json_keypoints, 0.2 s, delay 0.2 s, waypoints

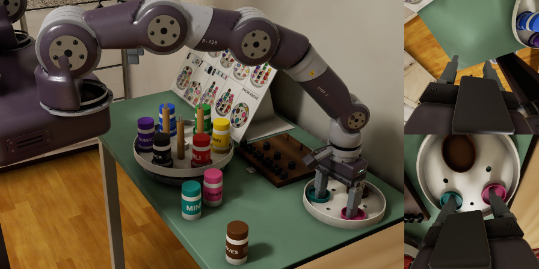R 531 -440 17, 1 0 -100, 1 -100 0, 77. L 410 197 201, 1 0 -100, -67 -74 0, 60. Base. Camera -275 -1000 704, 53 69 -48, 79 -61 0
{"right": {"points": [529.8, -439.4, 137.1, 530.2, -391.3, 17.0, 531.4, -488.1, 17.2]}, "left": {"points": [409.3, 196.5, 320.7, 383.5, 166.9, 200.5, 436.8, 226.1, 200.9]}, "base": [0.0, 0.0, 0.000]}

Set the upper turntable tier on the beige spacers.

{"right": {"points": [529.8, -439.2, 136.5, 530.5, -405.4, 16.3, 531.3, -474.1, 16.6]}, "left": {"points": [410.7, 196.6, 320.5, 383.6, 166.9, 200.6, 437.3, 225.6, 200.4]}, "base": [-0.3, -0.2, 0.000]}
